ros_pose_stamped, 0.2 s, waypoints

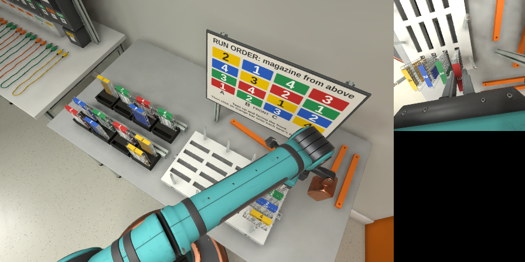R 486 -179 164, 0 0 -100, 100 6 0, 13. Base. Camera 154 -116 905, 37 31 -88, 59 -81 -3
pose: {position: {x: 0.4863, y: -0.1792, z: 0.1638}, orientation: {x: -0.684, y: -0.729, z: 0.001, w: 0.001}}
gripper: {position: 0.0134}
base: {forward: 0.0000, left: 0.0000, turn_left: 0.000}

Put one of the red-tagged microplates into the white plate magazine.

pose: {position: {x: 0.4867, y: -0.1764, z: 0.1581}, orientation: {x: -0.684, y: -0.729, z: 0.000, w: 0.000}}
gripper: {position: 0.0003}
